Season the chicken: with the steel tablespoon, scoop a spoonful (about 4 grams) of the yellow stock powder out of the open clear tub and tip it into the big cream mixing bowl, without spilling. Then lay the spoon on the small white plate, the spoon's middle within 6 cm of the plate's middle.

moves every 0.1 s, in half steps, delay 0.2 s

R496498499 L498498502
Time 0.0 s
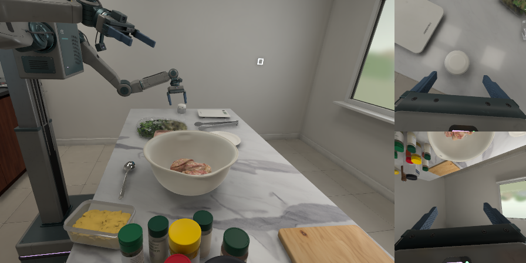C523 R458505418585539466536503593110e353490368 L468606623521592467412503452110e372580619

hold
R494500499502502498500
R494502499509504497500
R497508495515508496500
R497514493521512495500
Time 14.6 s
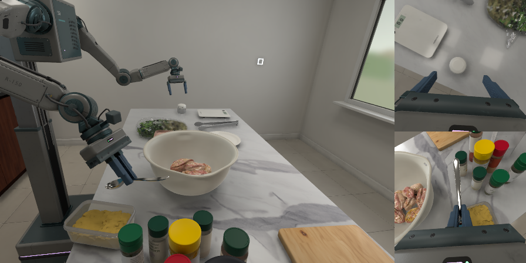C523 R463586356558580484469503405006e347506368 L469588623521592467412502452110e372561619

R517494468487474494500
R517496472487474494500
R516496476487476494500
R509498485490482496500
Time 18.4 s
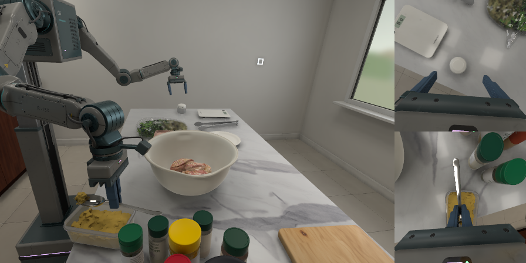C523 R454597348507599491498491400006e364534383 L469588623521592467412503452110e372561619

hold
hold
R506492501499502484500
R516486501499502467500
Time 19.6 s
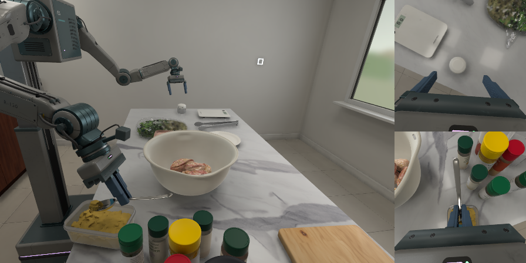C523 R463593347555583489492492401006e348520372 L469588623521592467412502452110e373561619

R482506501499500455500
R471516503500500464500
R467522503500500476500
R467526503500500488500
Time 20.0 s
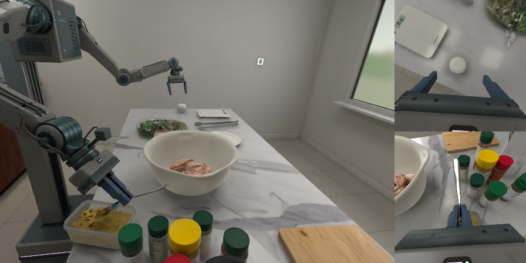C523 R461594347572568488491493401006e343514370 L468588623521592467412503452110e373561619

R467526503500500498500
R465526502499500506500
R463526504500500514500
R463526504500500524500
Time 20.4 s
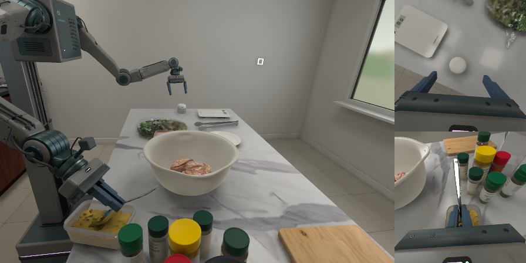C523 R456599347575565489490494401006e340515370 L469588623521592467412502452110e373561619

R471520503501500533500
R481514503501500541500
R491504503501500545500
R500496502501500545500
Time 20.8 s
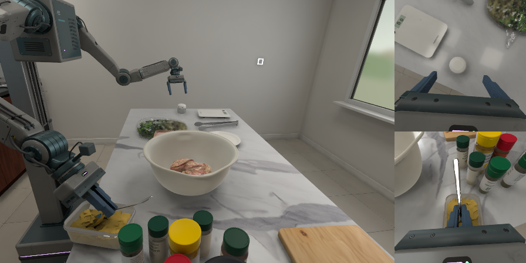C523 R451604348563577489491493401006e340514370 L468588623521592467412503452110e373561619

R504486503501500545500
R506480503503500545500
R504478503502500547500
R504478503500500547500
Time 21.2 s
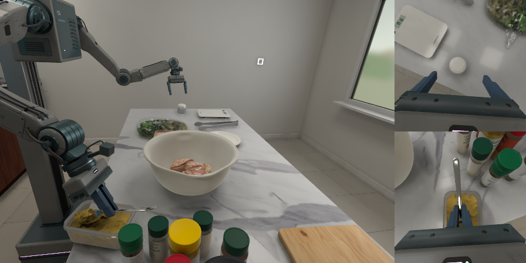C523 R452603348541591490494492401006e346522373 L469588623521592467412503452110e373561619

R506472503500500547500
R507468505501500545500
R505472505501500531500
hold
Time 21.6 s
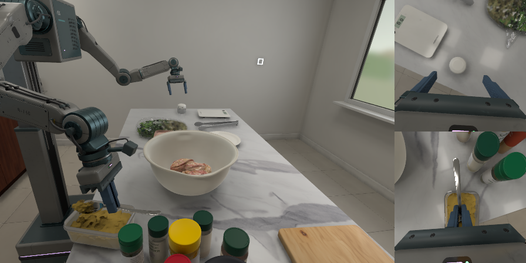C523 R453599347516598491496491400006e359532380 L469588623521592467412503452110e372561619

R496490501499500506500
R494494501
hold
hold
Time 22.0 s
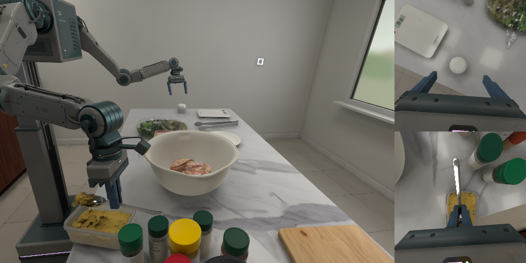C523 R454597348508599491497491400006e364534383 L469588623521592467412502452110e372561619

hold
hold
hold
R501468506
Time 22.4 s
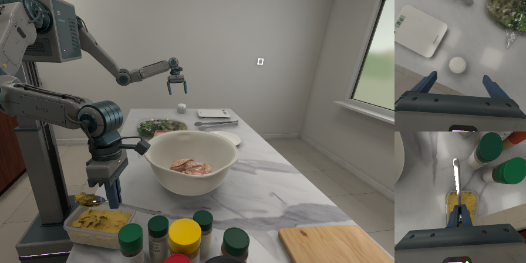C523 R454598348508599491497491400006e364534383 L469588623521592467412502452110e372561620

R506438513500498500500
R516410525500494500500
R526400539500492500500
R539400555500486500500
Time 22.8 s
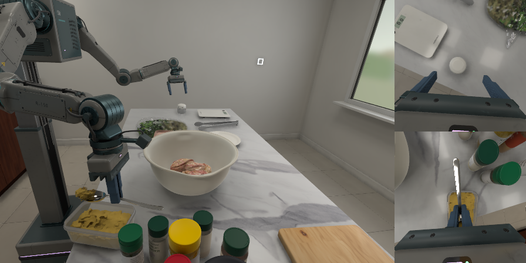C523 R455590349508599491498491400006e364531381 L469588623521592467412503452110e372561619

R551404569500480500500
R565418584500474500500
R571430595500470500500
R578446604500466500500
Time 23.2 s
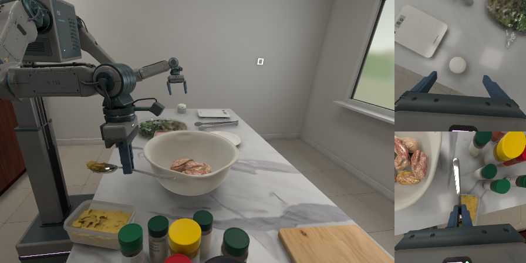C523 R463575359509599492508491401006e370530383 L469588623521592467412503452110e372561619

R581456609500462500500
R583468611500458498500
R583476611498456498500
R581482611495456495500
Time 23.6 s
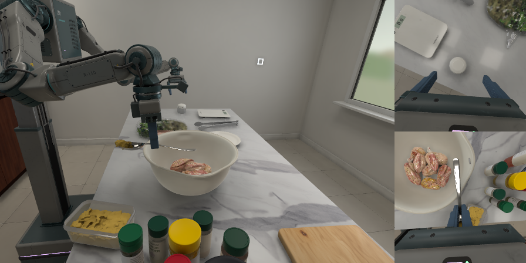C523 R479567379511599495532492406006e385536396 L469588623521592467412503452110e372561619

R577486610493456493500
R572488603488456488500
R565490596485458481500
R557490585482462477500
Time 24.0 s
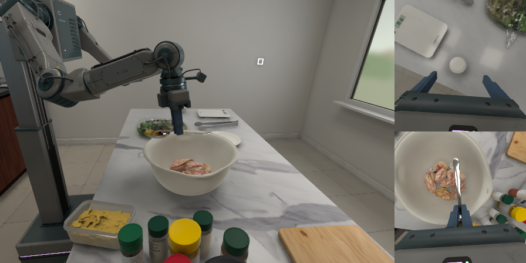C523 R491566395515599494552487416006e398540410 L469588623521592467412502452110e372562619

R550490575481466470500
R544490564481472466500
R539490557480476464500
R534490550480480462500
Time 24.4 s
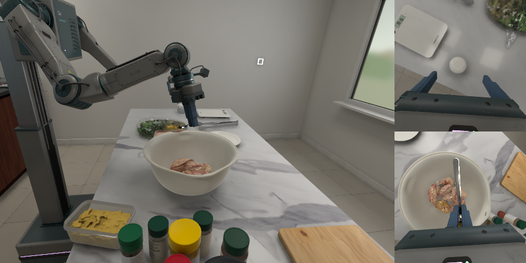C523 R501565408532594488565469430006e399546419 L469588623521592467412502452110e372562619

R531488546481482458500
R526490539481486456500
R519490530481490456500
R513488520481496454500
